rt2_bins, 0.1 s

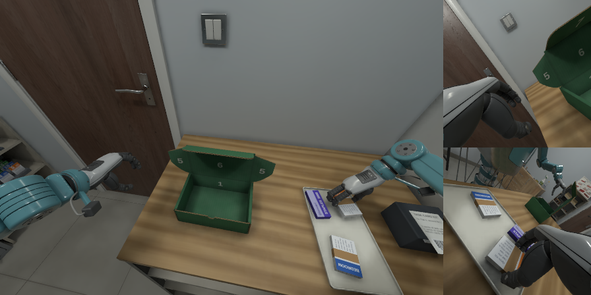R 451 -431 30, 0 0 -100, -6 100 0, 56, tips 15 11 125, 21 81 125, 4 82 125. L 488 248 152, 33 -24 -91, -92 13 -37, 46, tips 15 -17 124, 21 -77 126, 4 -78 125. Base. Head -2 42. Camera 167 -3 549, 74 -3 -67, -4 -100 0

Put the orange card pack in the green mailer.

0 127 129 141 128 128 128 147 128 128 128 128 128 128 128 128 128 128 128 128 128 128 128 133 128 128 128 128 128 128 128 128 128 128 128 128 128 128
